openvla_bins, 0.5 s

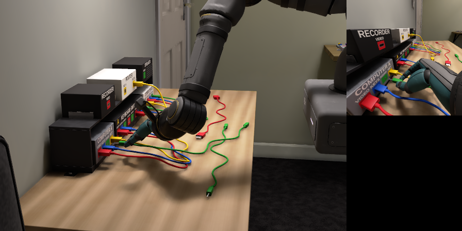R -101 62 1109, -75 57 35, 18 -33 93, 0, tips 14 30 104, 14 48 104, 6 38 53. Base. Camera 1165, -1 -96 -28

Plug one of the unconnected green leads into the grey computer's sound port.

125 129 129 128 128 128 0 128 125 129 128 130 130 128 128 128 128 128 128
